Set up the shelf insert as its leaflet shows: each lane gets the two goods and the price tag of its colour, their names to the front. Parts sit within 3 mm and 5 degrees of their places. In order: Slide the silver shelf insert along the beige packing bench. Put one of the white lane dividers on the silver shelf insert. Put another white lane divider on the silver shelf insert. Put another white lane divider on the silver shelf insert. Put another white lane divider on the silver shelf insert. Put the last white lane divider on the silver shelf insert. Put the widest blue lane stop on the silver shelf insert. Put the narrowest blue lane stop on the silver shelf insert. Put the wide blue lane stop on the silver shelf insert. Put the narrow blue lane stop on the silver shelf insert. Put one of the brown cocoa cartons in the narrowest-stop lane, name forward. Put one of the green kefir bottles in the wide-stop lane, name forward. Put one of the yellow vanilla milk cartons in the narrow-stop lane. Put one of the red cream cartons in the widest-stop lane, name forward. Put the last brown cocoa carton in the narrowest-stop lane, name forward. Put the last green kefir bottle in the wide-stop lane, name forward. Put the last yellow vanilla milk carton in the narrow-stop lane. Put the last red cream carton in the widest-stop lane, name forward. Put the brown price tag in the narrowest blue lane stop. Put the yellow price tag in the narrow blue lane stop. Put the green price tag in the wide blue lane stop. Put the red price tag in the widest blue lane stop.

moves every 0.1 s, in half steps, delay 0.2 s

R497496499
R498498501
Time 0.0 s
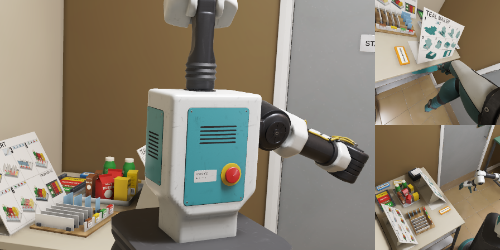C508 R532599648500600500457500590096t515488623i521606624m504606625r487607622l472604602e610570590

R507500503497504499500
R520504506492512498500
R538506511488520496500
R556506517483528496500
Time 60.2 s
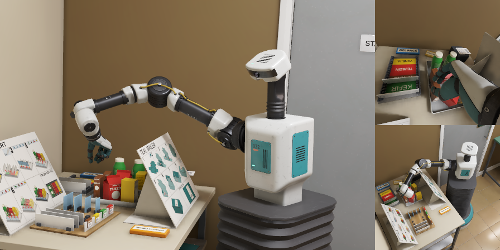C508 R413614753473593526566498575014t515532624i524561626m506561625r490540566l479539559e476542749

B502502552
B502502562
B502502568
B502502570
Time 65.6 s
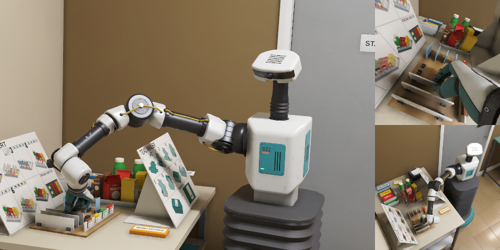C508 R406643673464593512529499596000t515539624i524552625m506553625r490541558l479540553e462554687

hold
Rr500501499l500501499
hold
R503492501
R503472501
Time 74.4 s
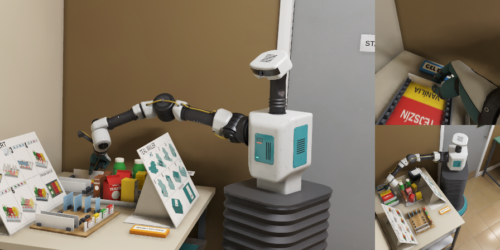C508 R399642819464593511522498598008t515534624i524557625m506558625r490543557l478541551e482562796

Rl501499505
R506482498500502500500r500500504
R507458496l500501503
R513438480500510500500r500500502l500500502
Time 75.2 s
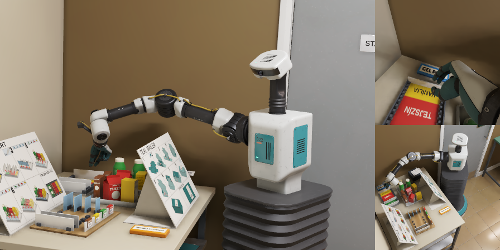C508 R402630813465593514532498595015t515532624i524562625m507562625r490540565l478539559e483558797

R544436424499528498500
R545440426499526498500
R545442426498524501500
R542446433498522501500
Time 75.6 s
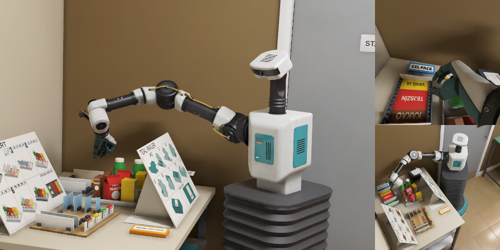C508 R411615795469593521552498585015t515532625i524562625m507562625r490541566l479539560e483546788

R538452440500520500500
R526468459499514498500
R514484481
hold
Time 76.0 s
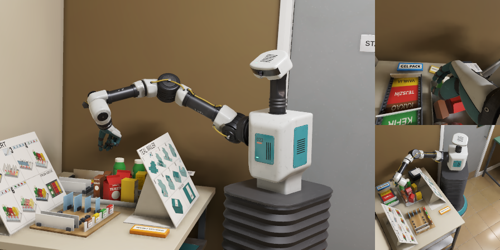C508 R419606783472593525563498578015t515532625i524562625m507562625r490541566l479539560e484539782

hold
hold
hold
B501501501
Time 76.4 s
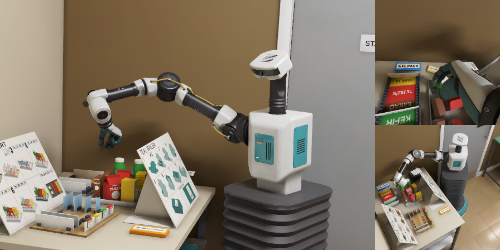C508 R419606783473593525563498577015t515532625i524562625m507562625r490541566l479539560e484539782

B507504510
B518509524
B528514537
B534518545
B535519547
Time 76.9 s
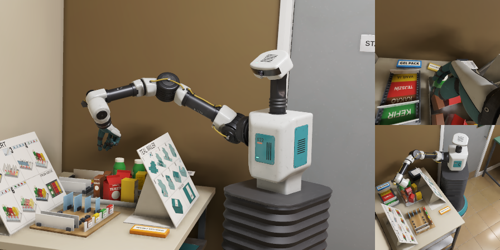C508 R417606775472593523561499579015t515532625i524562625m507562625r490541566l479539560e481539775

B532518542
B524513532
B513507518
B506503510
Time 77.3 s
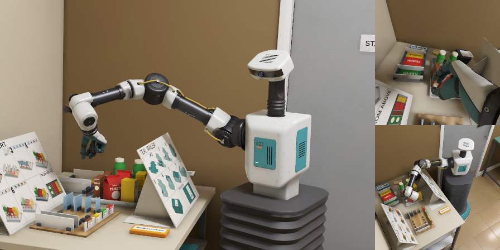C508 R407606728469593520549498587015t515532625i524562625m507562625r490541566l479539560e472539739

B511503514
B521506527
B532509539
B537511545
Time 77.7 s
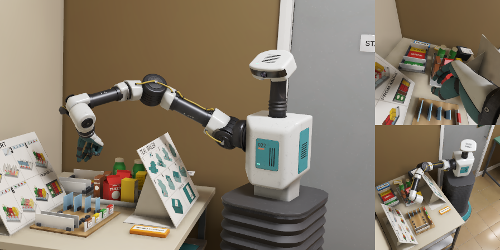C508 R407606721468593517545499589015t515532625i524562625m507562625r490541566l479539560e470540733

B537512544
B532511539
B523507528
B511503514
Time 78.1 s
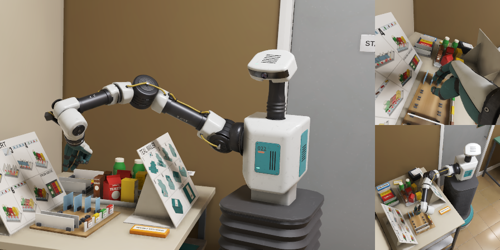C508 R402606680466593515534497594015t515532625i524562625m507562625r490541566l479539560e465539702

hold
hold
hold
R504496491501500502500
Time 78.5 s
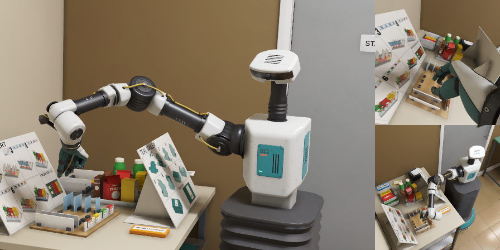C508 R403606665465593512529498596015t515532625i524562625m507562625r490541566l479539560e463539691

R504498491
hold
hold
hold
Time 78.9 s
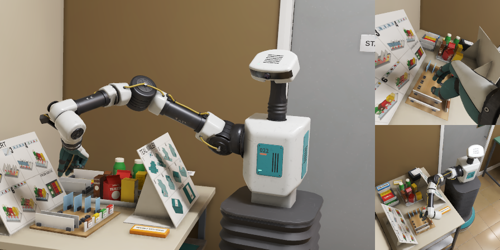C508 R403606666465593512529498596015t515532625i524562625m507562625r490541566l479539560e463539690

R504520502
R504546500
R506566498
R506574498
